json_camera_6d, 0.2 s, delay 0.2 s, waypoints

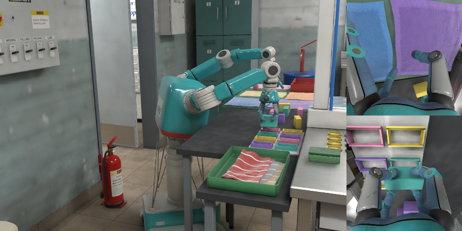R 418 13 1637, 3 97 24, -38 -21 90, 33, tips 0 -22 122, 23 0 122, 0 24 123, -24 0 122. L 618 -176 2309, 23 93 30, 91 -31 27, 43, tips 0 28 123, 97 0 108, 0 -29 123, -96 0 108. Base. Camera 509, -3 -97 -24
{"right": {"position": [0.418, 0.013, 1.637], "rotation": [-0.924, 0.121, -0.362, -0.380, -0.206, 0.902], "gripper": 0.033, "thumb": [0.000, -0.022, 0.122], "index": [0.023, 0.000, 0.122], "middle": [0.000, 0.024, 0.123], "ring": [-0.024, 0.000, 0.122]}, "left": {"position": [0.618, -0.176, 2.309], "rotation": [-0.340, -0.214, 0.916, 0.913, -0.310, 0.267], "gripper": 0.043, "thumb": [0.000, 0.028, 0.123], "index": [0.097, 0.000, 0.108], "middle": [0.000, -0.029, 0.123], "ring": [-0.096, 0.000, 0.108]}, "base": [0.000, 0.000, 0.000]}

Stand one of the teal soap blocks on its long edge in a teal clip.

{"right": {"position": [0.418, 0.016, 1.638], "rotation": [-0.921, 0.122, -0.371, -0.389, -0.201, 0.899], "gripper": 0.018, "thumb": [0.000, 0.006, 0.103], "index": [-0.018, 0.000, 0.090], "middle": [0.000, -0.018, 0.090], "ring": [0.017, 0.000, 0.090]}, "left": {"position": [0.618, -0.176, 2.309], "rotation": [-0.342, -0.216, 0.915, 0.914, -0.303, 0.270], "gripper": 0.043, "thumb": [0.000, 0.028, 0.123], "index": [0.098, 0.000, 0.108], "middle": [0.000, -0.028, 0.123], "ring": [-0.096, 0.000, 0.109]}, "base": [0.000, 0.000, 0.000]}
